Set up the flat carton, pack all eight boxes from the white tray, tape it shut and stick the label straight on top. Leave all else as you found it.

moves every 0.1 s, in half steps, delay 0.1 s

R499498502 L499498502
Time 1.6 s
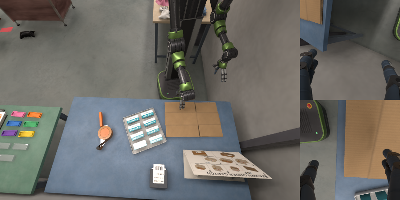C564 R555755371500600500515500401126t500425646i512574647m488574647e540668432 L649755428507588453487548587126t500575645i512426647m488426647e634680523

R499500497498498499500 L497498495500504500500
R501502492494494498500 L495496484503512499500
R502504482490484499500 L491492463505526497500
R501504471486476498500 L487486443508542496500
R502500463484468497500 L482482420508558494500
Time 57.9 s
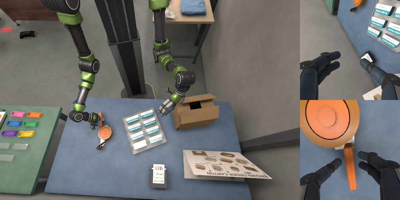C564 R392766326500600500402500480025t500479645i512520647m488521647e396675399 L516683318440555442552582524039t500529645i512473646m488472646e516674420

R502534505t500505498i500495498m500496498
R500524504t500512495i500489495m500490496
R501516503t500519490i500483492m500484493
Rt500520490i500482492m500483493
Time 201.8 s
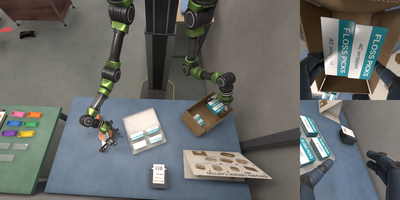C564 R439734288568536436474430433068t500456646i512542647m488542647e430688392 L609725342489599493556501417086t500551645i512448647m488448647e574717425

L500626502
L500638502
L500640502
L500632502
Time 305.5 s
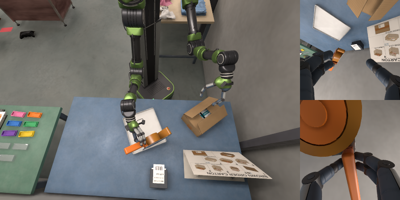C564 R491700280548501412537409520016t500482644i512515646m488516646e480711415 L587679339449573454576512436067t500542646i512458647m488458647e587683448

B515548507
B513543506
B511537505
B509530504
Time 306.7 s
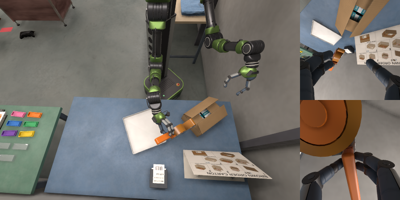C564 R524700290551501414537409521016t500482644i512515646m488516646e507711424 L618678352451573453577512438067t500542646i512458647m488458647e613683460

hold
hold
hold
hold
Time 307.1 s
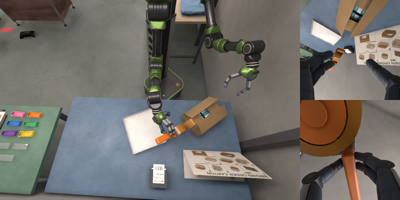C564 R525700290551501414537409521016t500482644i512515646m488516646e507711424 L619678353450573453578512438067t500542646i512458647m488458647e614683460

R500498503 L501500504
R501506504e500510497 L501510504e502508499
R501520504e500524497 L501522504e502522499
R501534504e500540497 L501536504e500538497
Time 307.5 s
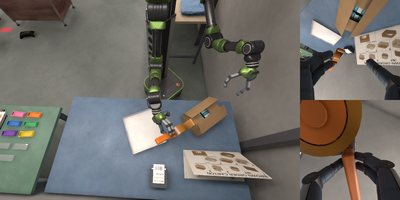C564 R524701290551501414537409521016t500482644i512515646m488516646e507713424 L619680353451573453577512438067t500542646i512458647m488458647e614685460

R500546503e500548497 L500548503e502548499
R500556503e502552499 L500560503e501554502
R501558504e500552500 L501560504e500554503
R501554504e502550499 L501556504e500552500
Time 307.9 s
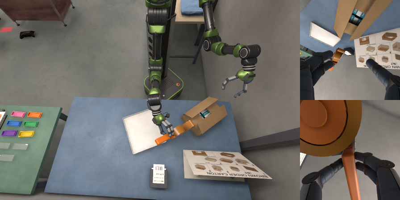C564 R524710290551501414537409521016t500482644i512515646m488516646e507722425 L619689353451573453577512438067t500542646i512458647m488458647e613694460

R501548504e500550497 L501548504e502550499
R500546503e502550496 L501548504e500550497
R500548503e500550497 L498550504e500550497
R500546503e500550497 L500548503e500548497
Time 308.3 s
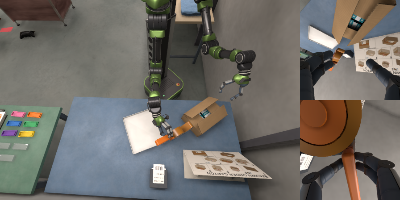C564 R524719291551501414537409521016t500482644i512515646m488516646e507731425 L619698353451573453578512438067t500542646i512458647m488458647e614703460

R501546504e500550497 L500548503e500548497
R501546504e500550497 L501548504e502550499
R501548504e500550497 L501550504e502550499
R500546503e500550497 L501550504e502550499
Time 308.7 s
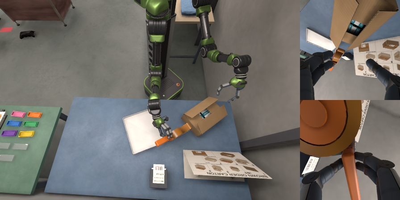C564 R524728291551501414537409521016t500482644i512515646m488516646e507740425 L619707353451573453578512438067t500542646i512458647m488458647e613712460

R500546503e499550496 L501548504e500548497
R500544503e500550494 L500546503e500548497
R500546503e500550497 L498548504e500550497
R500546503e500550497 L498550504e502550499
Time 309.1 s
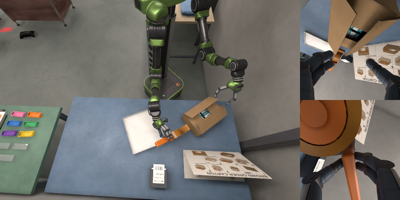C564 R524737291551501414537409521016t500482644i512515646m488516646e507749425 L619716353451573453578512438067t500542646i512458647m488458647e614721460

R500546503e500550497 L500548506e502550499
R500540503e500550494 L501540504e502546496
R501528504e499542493 L501528504e502536493
L500516503
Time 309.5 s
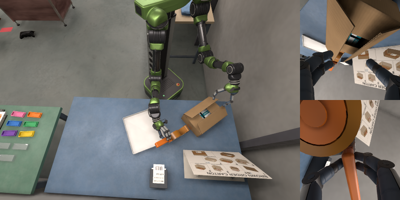C564 R524746290551501414537409521016t500482644i512515646m488516646e507758424 L619724353451573453577512438067t500542646i512458647m488458647e614730460

hold
R500496503
L501500504
hold
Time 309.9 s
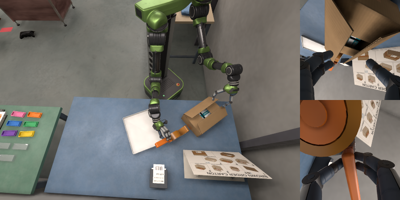C564 R524747291551501414537409521016t500482644i512515646m488516646e507759424 L619726353451573453578512438067t500542646i512458647m488458647e614731460

hold
R503496503 L500504500498502501500
R505494503500500500500 L500512497
R510494505498498501500 L500526494496504501500
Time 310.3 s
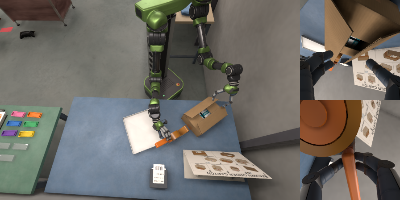C564 R525747291551501414537409521016t500482644i512515646m488516646e507759424 L619726352450573453577512438067t500542646i512458647m488458647e614731460

R512492505497498503500 L501538492494504502500
R515492505497496503500 L502550493494504502500
R518492506497496503500 L500556494496504501500
R519492507495496504500 L500560497
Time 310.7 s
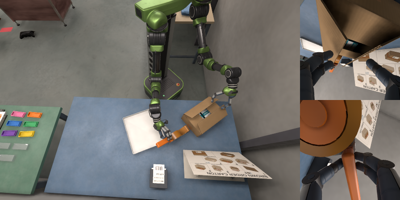C564 R527746291552500415538411523016t500482644i512515646m488516646e507759424 L619733351448571452575512435067t500542646i512458647m488458647e614734462

R519492507i500485494m500482492 L500560500
R518492508496498501500 L500558503i500501500
R518492508 L500556503
R519494510502498496500 L500550503500500500500i500502500
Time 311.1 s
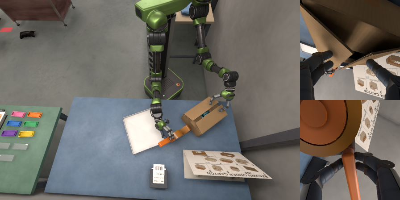C564 R530746292553499415540412526016t500482644i512515646m488516646e508759425 L619743350448570452575511435067t500542646i512457647m488458647e613737465

R519496513505498490500 L500540503t500501500
R519496513508498488500 L500532506
R516496513510498484500 L500524506t500503500
R513496510510500487500 L500520506
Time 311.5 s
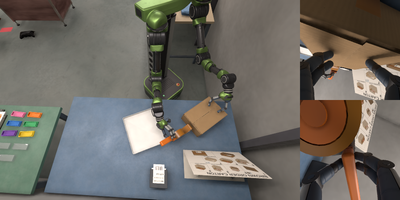C564 R533745294554499416535410524016t500482644i512515646m488516646e509759426 L619747350448570451575510435065t500541645i512459646m488458647e613738466

R512498508508500488500
Ri500488495 Lt500504501
R507498505503498495500
Ri500490496m500481492 Li500499501
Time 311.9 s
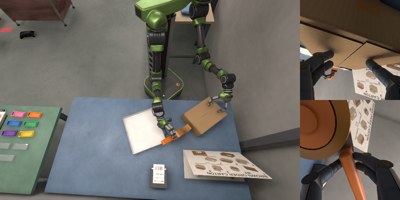C564 R534745294554499416531407521017t500481645i512512645m488517646e509760426 L619747350448570451575510435065t500541645i512459646m488458647e613738466

Lt500505501
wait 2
R504496502 Lt500506500
R504492502503500495500
R503486503506500492500 Li500498501
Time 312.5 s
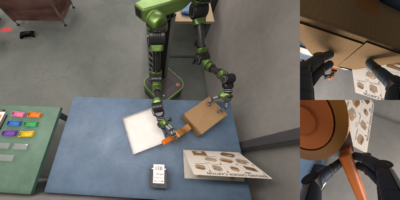C564 R534745294554499416530407521017t500481645i512512645m488517646e509759426 L619747350448570450575510435065t500541645i512460647m488458647e613738466

R503480503508500488500 Lt500507500i500498500
R501474504508500488500
R504472505510500487500i500492497 Li500497500
R504468505508500488500
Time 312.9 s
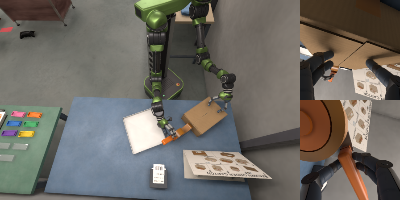C564 R534742295554499416526405517017t500480645i512511645m488517646e509759424 L619747350448570451575510435065t500541645i512460646m488458647e613738466

R503468503506500489500 Lt500508501
R503466503
R501464502502500499500 Li500496501
R501462502497500505500 L500518503
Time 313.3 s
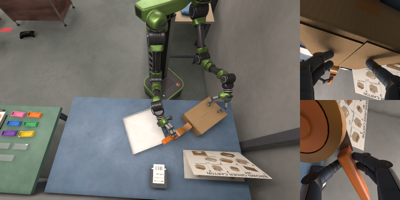C564 R533737295554499416523404516017t500480645i512511645m488518646e508758422 L619747350448570450575509435065t500541646i512460646m488458647e613738467

R503462500492500512500 Lt500509500
R504462502489500515500
R505460503487500519500
R507458505487500519500t500523490 Lt500510500
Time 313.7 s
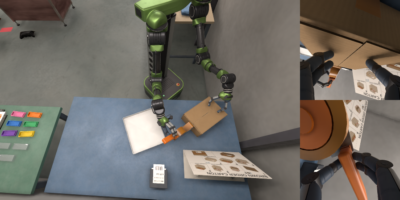C564 R534730295554499416532408522017t500480645i512512645m488517646e509757421 L619747350448570451575510434065t500541646i512459647m488458647e613738466

R511456506487500519500 Li500495501
R516452510484500522500
R523446514482500526500 Li500495500
R531438521478502532500
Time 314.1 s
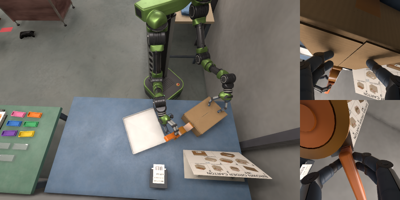C564 R536723296554499416544416530017t500481645i512512645m488517646e511757420 L619747350448570451575510434066t500542646i512459647m488458647e613738466

R538432526476502536500 Lt500510500i500495500
R547430530473500542500 Li500495500
R554434535471500543500
R560440538470500545500
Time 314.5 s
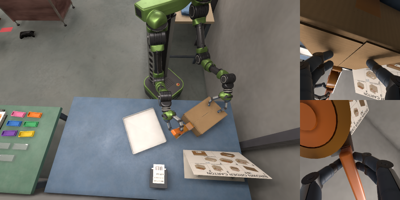C564 R543711301554499416563434542017t500481644i512513645m488517646e515757420 L619747350448570451575509434067t500542645i512458646m488458647e613738466

R562446541470500545500
R566454543468500546500
R568460545468500546500
R570466545468500546500 Li500497501
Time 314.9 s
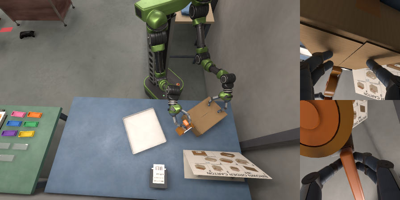C564 R554703308555498416577463551016t500482644i512514646m488517646e520758423 L619747350448570450575509434067t500543645i512458646m488458647e613738466

R572472546468500546500
R572478546468500546500
R573484548470500545500i500488496
R573490548470500545500 Li500497500
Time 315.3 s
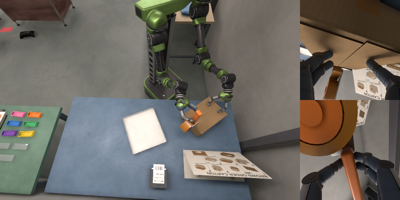C564 R566699316555498417583495555016t500483644i512515646m488517646e524759429 L619747350448570451575509434067t500543645i512458647m488458647e613738466

R574496549470500547500 Li500498500
R576504548470500547500
R573510548468500546500t500519492i500485494
R566512543470500542500
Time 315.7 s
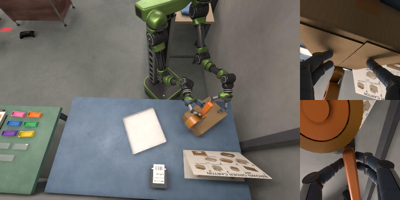C564 R579699325555498417580528553016t500483644i512516647m488517646e526761435 L619747350448570451575509434067t500543645i512458647m488458647e612738466

R560512538474498538500
R546508529482498528500
R531506521487498519500
R516502510491500511500
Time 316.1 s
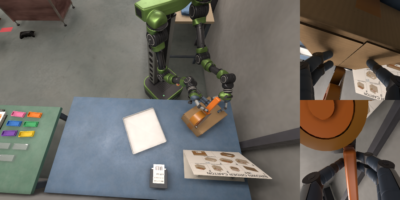C564 R588701330556498417573548549016t500483644i512517647m488516646e526762439 L619747350448570451575509434067t500543645i512458647m488458647e612738466

R507502505i500483493
Li500499501
hold
R500498500500500503500
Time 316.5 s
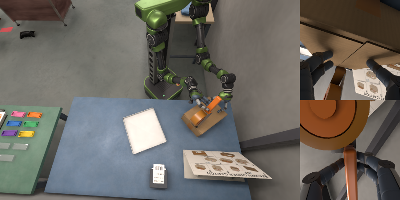C564 R589702331556497417572551547016t500483644i512517647m488516646e525762440 L619747350448570451575509434068t500543645i512458647m488458647e612738466

Li500499500
hold
hold
R501498502
hold
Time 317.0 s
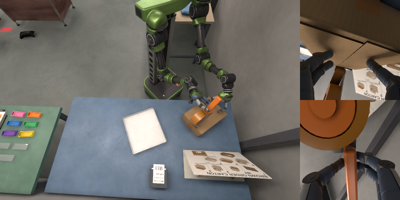C564 R589702331556498417572551548016t500483644i512517647m488516646e525762439 L619747350448570451575509434068t500543645i512458647m488458647e612738466

R503498500
Lt500509500
R502500499
R502500499497500503500
Li500500501
R501498502
Ri500482492
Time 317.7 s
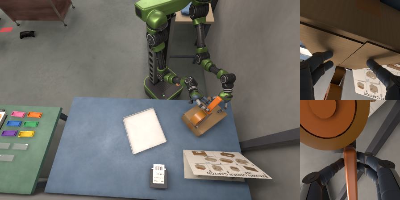C564 R589702330556498417571552547016t500483644i512517647m488516646e525762439 L619747350448570451575509434068t500543645i512458647m488458647e612738466

R501498502501500502500
R504498502504502502500
R507498499506504500500 Lt500508500i500500499
R510498499508506501500 Li500500499
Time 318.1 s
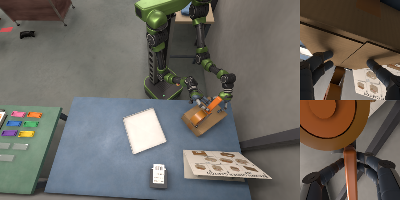C564 R589702331556499417572551548016t500483644i512517646m488516646e526762439 L619747350448570451575509434068t500543645i512458647m488458647e613738466

R510502499511506498500
R508504501513506494500
R508508503515504490500 Li500501501
R508510503514502485500
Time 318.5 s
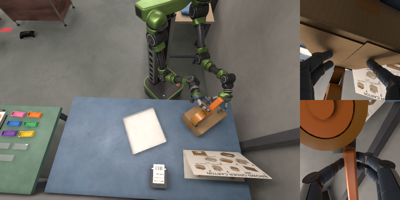C564 R590702330553504415575546548016t500483644i512516646m488516646e529761437 L619747350448570450575509434068t500543645i512458646m488458647e612738466

R508512506513502484500
R510512505511502485500
R515510508511502488500t500519492i500485494
R519510510509502489500
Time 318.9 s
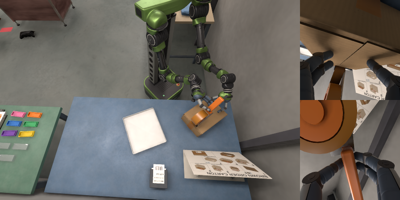C564 R592703332552504415579536550016t500482644i512514646m488517646e530760437 L619747350448570451575509434068t500544645i512459646m488458647e612738466

R523508514 Lt500507501
R528508518505500493500
R533506519i500488495
R535508522
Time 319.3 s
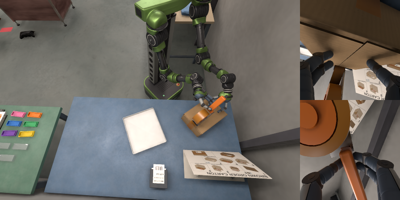C564 R596704334552505415580532551016t500482644i512513646m488518646e532760437 L619747350448570450575509434068t500543646i512458647m488458647e612738466

R535508522 Lt500507500
R538508523
R535508522
R533508519
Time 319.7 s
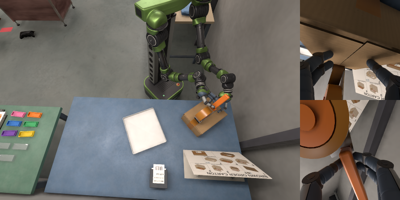C564 R602704338552505415580532551017t500482644i512513646m488518646e535760438 L619747350448570450575509434068t500543646i512458647m488458647e612738466

R527506516502500499500
R520506511
R514506507 Lt500506500
Rm500478491
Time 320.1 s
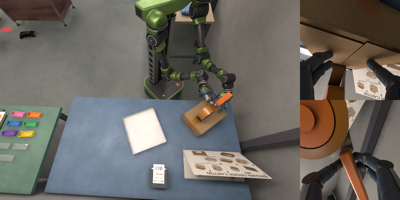C564 R606705341552505415580533551017t500482644i512513646m488518646e536759439 L619747350448570450575509434068t500543646i512458647m488458647e612738466

hold
hold
R504504502 L503512503t500510499i500497500m500496499
R505504503 L505504503t500511499i500496500
R511504506 L516490510t500512499m500497500
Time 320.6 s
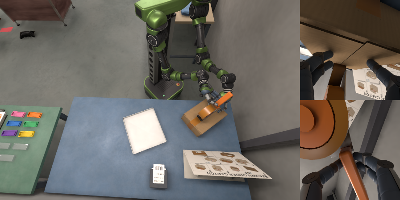C564 R607705341552505415580533551017t500482644i512513646m488519646e536759439 L619747350448570451575509434072t500545645i512457647m488456646e613738466

R516504510503500497500 L530474519i500497500
R522502516 L550454528503500500500t500506500i500499500
R524502519 L570438532t500496501
R525502520503500497500 L594430530500500497500t500493501
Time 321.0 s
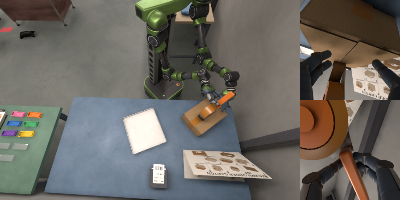C564 R610705343552505415580533551017t500482644i512513646m488519647e538759439 L627741354448571452575511435082t500554645i512454647m488455647e617737466

R527504519 L608426521502498496500
R527504519502500499500 L616416509502496496500t500496500
R527506519 L615408499503494495500
R531504521502500499500 L608396491502490496500
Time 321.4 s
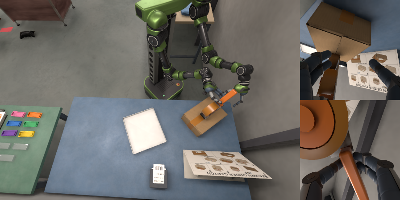C564 R614705346552506415580533550017t500482644i512513646m488519647e540758440 L646728356450572452576510436076t500547646i512454647m488455647e627728462

R535504525502500499500 L599388486502488496500
R540506529i500489495 L588380482503488497500
R546506532502500499500 L578378480503488497500
R551506535502500499500 L567378479502486496500
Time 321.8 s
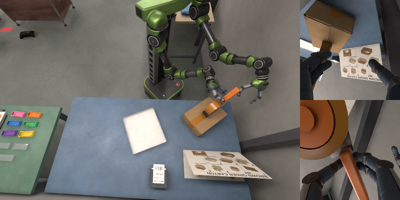C564 R621705350551506414579534550017t500482644i512513645m488519647e544757441 L663708353455574450580509441075t500547646i512454647m488455647e637710456

R557504538500500500500 L554384480502484496500
R559506541 L540390482503484497500
R559506541 L525396483503484497500
R559506541 L510408487506486498500
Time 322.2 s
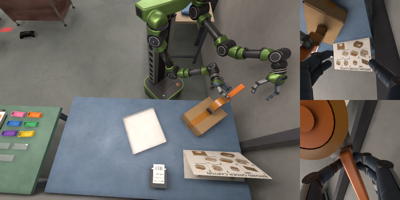C564 R631706357551506414579536549017t500482644i512513645m488519647e549755443 L672689349460575447586509449075t500547646i512454647m488455647e641691451

R561506540502500499500 L494422490509486498500
R561506540500500500500i500490496m500477490 L479440491511488498500
R560508538498500501500 L465456493513488500500
R558512540497498505500 L454476492514488498500
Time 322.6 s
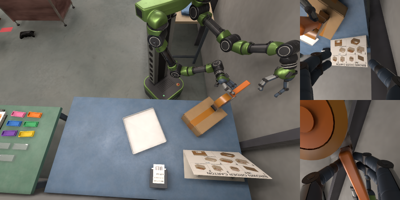C564 R641706364551505414579538549017t500482645i512513645m488519647e555752444 L669677347465579449589511456075t500547646i512454647m488455647e638678448

R555516540494498511500 L445492492514488498500
R554522538489498518500 L437512488514490498500
R551528535484498524500 L432528485513490500500
R549534532482498531500 L425544483513490500500
